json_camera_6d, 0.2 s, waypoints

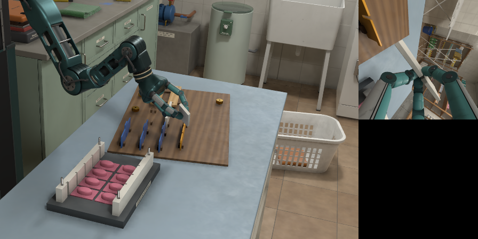R 2 -17 1523, 71 68 -19, 32 -55 -77, 3, tips 0 -7 151, 13 8 153, -6 4 151. Base. Camera 800, 8 -90 -44
{"arm": {"position": [0.002, -0.017, 1.523], "rotation": [0.625, -0.486, 0.611, 0.320, -0.554, -0.769], "gripper": 0.003, "thumb": [0.000, -0.007, 0.151], "index": [0.013, 0.008, 0.153], "middle": [-0.006, 0.004, 0.151]}, "base": [0.000, 0.000, 0.000]}

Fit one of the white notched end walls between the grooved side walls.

{"arm": {"position": [-0.011, -0.005, 1.496], "rotation": [0.721, -0.617, 0.316, 0.069, -0.390, -0.918], "gripper": 0.000, "thumb": [0.000, 0.003, 0.145], "index": [-0.008, -0.005, 0.140], "middle": [0.010, -0.006, 0.140]}, "base": [0.000, 0.000, 0.000]}
